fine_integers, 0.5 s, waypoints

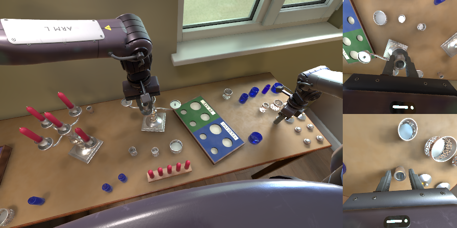R 412 -644 816, 0 0 -100, 49 -87 0, 43. L 493 -10 1018, 0 0 -100, 1 100 0, 25. Base. Camera 125 -20 1498, 54 -13 -83, -23 -97 0
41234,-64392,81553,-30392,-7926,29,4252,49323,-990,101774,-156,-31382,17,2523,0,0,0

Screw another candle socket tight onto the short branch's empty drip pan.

41255,-64368,80505,-30404,-7918,-9,252,49302,-1034,100940,-152,-31387,4,1541,-7,-10,3
